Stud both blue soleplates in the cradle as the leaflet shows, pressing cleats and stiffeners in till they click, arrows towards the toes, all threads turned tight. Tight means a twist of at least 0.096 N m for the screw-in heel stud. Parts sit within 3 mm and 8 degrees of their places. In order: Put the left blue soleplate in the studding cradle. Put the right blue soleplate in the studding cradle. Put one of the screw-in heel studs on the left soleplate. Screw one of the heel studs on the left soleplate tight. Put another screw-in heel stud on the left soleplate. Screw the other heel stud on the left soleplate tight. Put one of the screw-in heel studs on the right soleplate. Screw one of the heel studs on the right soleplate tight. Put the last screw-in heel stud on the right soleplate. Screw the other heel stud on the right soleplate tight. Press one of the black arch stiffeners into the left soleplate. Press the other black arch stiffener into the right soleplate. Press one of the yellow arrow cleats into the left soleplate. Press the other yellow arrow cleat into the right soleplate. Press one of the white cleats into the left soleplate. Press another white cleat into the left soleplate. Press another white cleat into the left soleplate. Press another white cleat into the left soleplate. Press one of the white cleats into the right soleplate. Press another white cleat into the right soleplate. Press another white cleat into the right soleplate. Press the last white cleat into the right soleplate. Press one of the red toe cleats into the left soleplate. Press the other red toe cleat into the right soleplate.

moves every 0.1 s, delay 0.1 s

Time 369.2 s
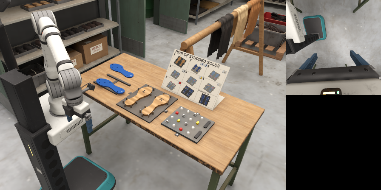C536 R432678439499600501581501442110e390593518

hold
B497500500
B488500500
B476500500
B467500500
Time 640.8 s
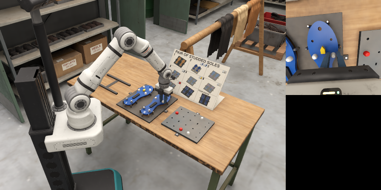C536 R534750570500600500576500435022e478622541

R502484498500500500505
R509477494
R519476489
R533482480
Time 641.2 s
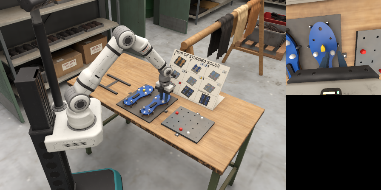C536 R537743569500600500576500435027e476619538

R544492473
R551499468
R552501468
R552502468
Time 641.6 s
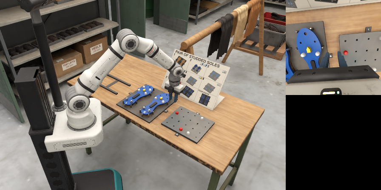C536 R554740557500600500576500435027e485626532

R553502468
R553502467
R552502468
R548503470
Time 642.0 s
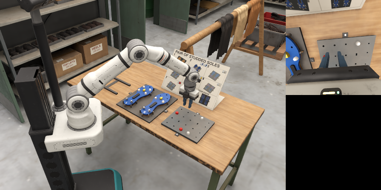C536 R575741544499600500576501435027e497639525

R542505474
R532510480
R522514487
R511513493
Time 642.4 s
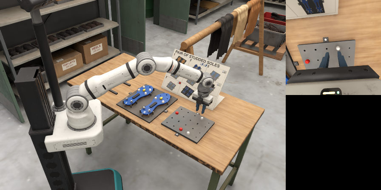C536 R589743535499600500576501435027e504650522

R504509498
hold
R500501500
hold
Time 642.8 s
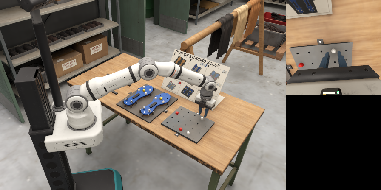C536 R592747533500600500576500435027e506655521

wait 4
R500506500
R500512500
R500516499
R500515499
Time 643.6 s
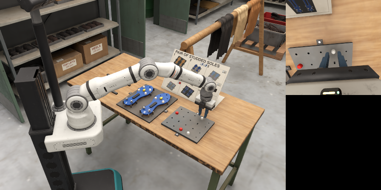C536 R592750533500600500576500435027e507657521

R499511499
R500507500
R500503500
hold
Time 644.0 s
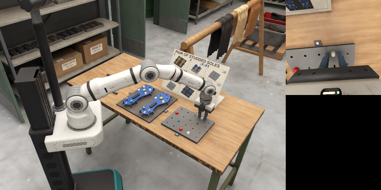C536 R592754533500600500576500435027e507659521

R499500500
R499500500500500500473
hold
hold
hold
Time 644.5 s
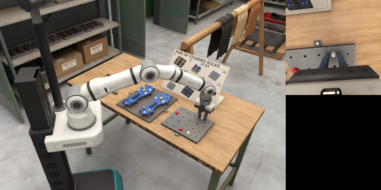C536 R592755533500600500576500435019e507659521

hold
hold
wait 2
R500495500
R500490500
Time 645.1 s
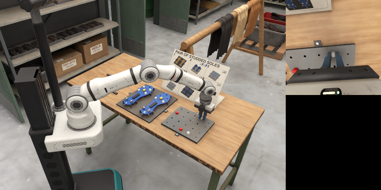C536 R592754533500600500576500435015e507658521

R499480501
R497472503
R488466511
R476467521
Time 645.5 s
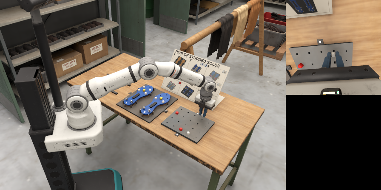C536 R591744534500600500576500435015e504651522

R462476534
R452487542
R447495547
R446497548
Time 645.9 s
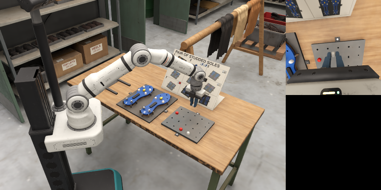C536 R574738550501600500576499435015e493635529

R446497548
R446497548
R447497548
R448498547
